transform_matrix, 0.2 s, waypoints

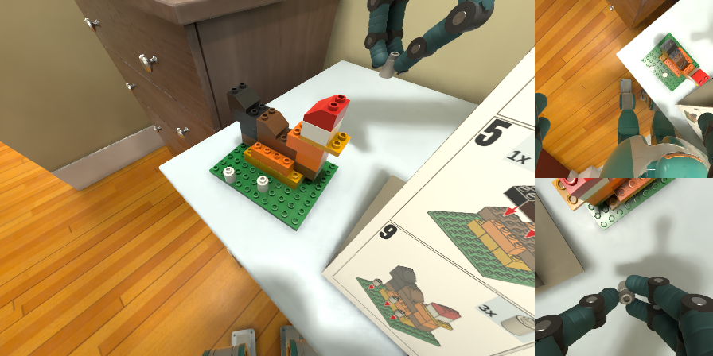R 399 -165 145, -1 -2 -100, 95 31 -1, 5, tips 0 -12 145, 12 10 147, -12 9 146. L 349 131 388, 0 0 -100, 0 -100 0, 126, tips 0 75 145, 12 -74 147, -12 -74 147. Base. Head -4 54. Camera 180 -5 224, 59 -4 -81, -7 -100 0
right matrix: -0.310 0.951 -0.005 0.399 0.951 0.310 -0.018 -0.165 -0.015 -0.011 -1.000 0.145; gripper: 0.005; thumb: 0.000 -0.012 0.145; index: 0.012 0.010 0.147; middle: -0.012 0.009 0.146
left matrix: 1.000 0.000 -0.001 0.349 0.000 -1.000 0.003 0.131 -0.001 -0.003 -1.000 0.388; gripper: 0.126; thumb: 0.000 0.075 0.145; index: 0.012 -0.074 0.147; middle: -0.012 -0.074 0.147
base: 0.000 0.000 0.000
head: -0.066 0.944

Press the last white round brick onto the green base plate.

right matrix: -0.440 0.898 -0.002 0.371 0.898 0.440 -0.009 -0.110 -0.007 -0.005 -1.000 0.163; gripper: 0.000; thumb: 0.000 -0.004 0.141; index: 0.012 0.002 0.143; middle: -0.012 0.002 0.143
left matrix: 1.000 0.000 0.000 0.349 0.000 -1.000 0.003 0.132 0.000 -0.003 -1.000 0.388
head: -0.067 0.943
